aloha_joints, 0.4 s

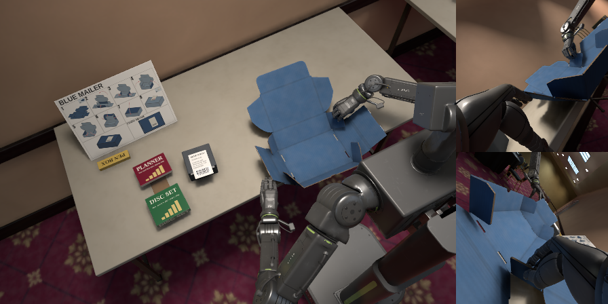R joints 40 46 -59 86 -79 55 97, 486 -153 835, 17 16 -97, -11 98 15, 0, tips 12 32 104, 17 41 104, 1 43 104, -11 43 102, -24 41 92. L joints -46 55 -8 116 39 18 -5, 327 254 833, 55 -30 -78, -69 37 -63, 81, tips 12 11 103, 17 -86 105, 4 -90 105, -11 -91 102, -23 -85 87. Torso joints 772. Base. Camera -139 546 2112, 48 -15 -87, -43 -90 -9
[-0.801, 0.954, -0.138, 2.023, 0.683, 0.321, -0.085, 1.00, 0.012, 0.011, 0.103, 0.017, -0.086, 0.105, 0.004, -0.090, 0.105, -0.011, -0.091, 0.102, -0.023, -0.085, 0.087, 0.694, 0.801, -1.035, 1.501, -1.372, 0.953, 1.686, 0.00, 0.012, 0.032, 0.104, 0.017, 0.041, 0.104, 0.001, 0.043, 0.104, -0.011, 0.043, 0.102, -0.024, 0.041, 0.092, 0.772, 0.000, 0.000, 0.000]

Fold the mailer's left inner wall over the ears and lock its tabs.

[-0.800, 0.954, -0.137, 2.024, 0.684, 0.318, -0.085, 1.00, 0.013, 0.011, 0.103, 0.017, -0.089, 0.104, 0.004, -0.090, 0.106, -0.011, -0.091, 0.102, -0.024, -0.088, 0.085, 0.631, 0.892, -1.111, 1.782, -1.773, 0.703, 2.032, 0.00, 0.017, 0.063, 0.086, 0.016, 0.025, 0.095, 0.004, 0.033, 0.099, -0.010, 0.039, 0.099, -0.023, 0.040, 0.092, 0.771, 0.000, 0.000, 0.000]
